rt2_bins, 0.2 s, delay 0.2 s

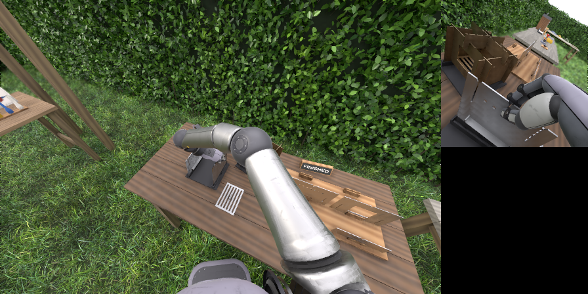R 530 -44 967, 27 -27 -92, -49 -87 11, 0, tips 13 33 104, 20 43 105, 6 42 105, -9 36 47. Base. Camera 131 -8 1497, 66 -6 -75, -9 -100 0

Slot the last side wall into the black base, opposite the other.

0 128 128 122 128 128 128 255 128 128 128 128 128 128 128 128 128 128 128 128 128 128 128
